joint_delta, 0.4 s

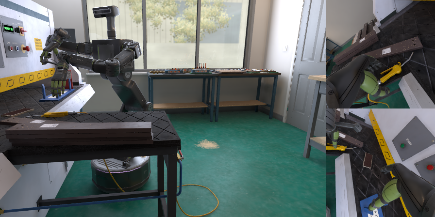R joints 111 66 -85 136 78 -91 74, 387 -228 287, -1 0 -100, 100 -9 -1, 96, tips 15 -12 123, 24 105 124, 6 106 125, -10 40 66, -22 39 60. L joints 69 13 -70 87 30 -105 99, 567 47 128, 6 -8 -100, -78 -62 1, 66, tips 15 -6 125, 21 -88 126, 4 -88 125, -12 -88 122, -28 -90 109. Torso joints 394. Base. Camera 1326 1180 359, -84 -48 -26, -49 87 0

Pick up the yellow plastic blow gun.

Rt500500500i500500500m500500500r500500500l500500500 L500500500500500500500501t500500500i500500500m500500500r500500500l500500500 B510493502
